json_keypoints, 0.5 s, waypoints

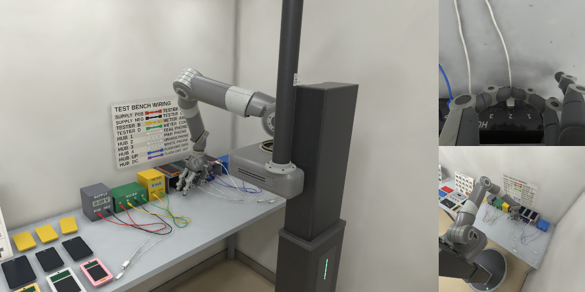R 629 -67 36, 8 3 -100, -1 100 3, 0, tips 0 -13 158, 30 94 176, 0 7 161, -30 94 176. Base. Camera -559 854 721, 71 -64 -30, -67 -74 1
{"arm": {"points": [619.0, -70.9, 155.3, 629.1, -76.9, 35.5, 628.9, -56.9, 36.1], "thumb": [0.0, -13.0, 158.0], "index": [30.3, 94.4, 176.0], "middle": [0.0, 6.5, 160.6], "ring": [-30.3, 94.1, 176.1]}, "base": [0.0, 0.0, 0.000]}

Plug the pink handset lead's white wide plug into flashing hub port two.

{"arm": {"points": [626.1, -68.8, 154.0, 637.1, -77.1, 34.3, 636.9, -57.1, 34.6], "thumb": [0.0, -3.0, 151.9], "index": [30.3, 94.9, 176.0], "middle": [0.0, -9.5, 150.6], "ring": [-30.3, 95.1, 176.1]}}
